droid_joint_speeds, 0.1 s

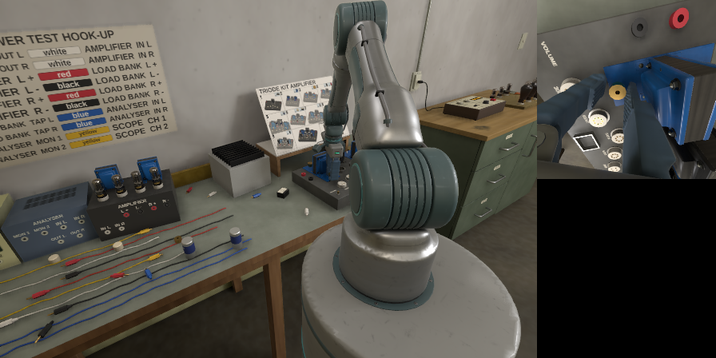R joints 52 52 90 0 33 82, 419 -494 56, 5 -6 -100, 72 -69 7, 32. Torso joints 253. Base. Camera -69 385 589, 61 -63 -49, -74 -67 -7

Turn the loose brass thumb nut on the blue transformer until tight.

[0.02, 0.03, -0.06, 0.21, 0.12, -2.19, 0.64, 0.000, 0.000, 0.000, 0.00]
